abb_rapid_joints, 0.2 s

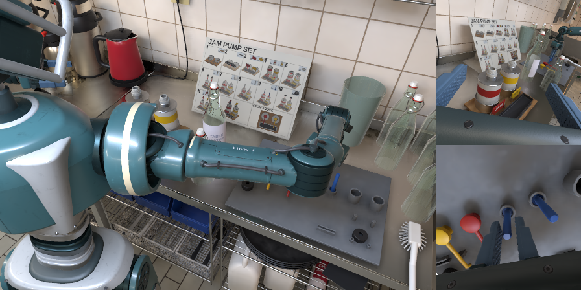R joints 110 97 -124 76 -89 75 13, 300 -660 81, 1 0 -100, -55 -84 0, 20. L joints 67 66 -76 98 -12 45 -94, 498 167 273, 24 -97 -10, -97 -24 -1, 110. Torso joints 507. Base. Camera -400 -401 819, 73 6 -68, 7 -100 0
T_ROB_R: MoveAbsJ [109.7,97.1,-124.1,76.2,-89.0,74.9,12.9], vmax, fine, tool0;
T_ROB_R: g_MoveTo 19.9;
T_ROB_L: MoveAbsJ [66.8,66.1,-76.2,97.6,-11.9,45.1,-94.0], vmax, fine, tool0;
T_ROB_L: g_MoveTo 110.0;
Set_torso [507.4];
Set_base [0.0,0.0,0.0];

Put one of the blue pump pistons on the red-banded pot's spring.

T_ROB_R: g_MoveTo 0.2;
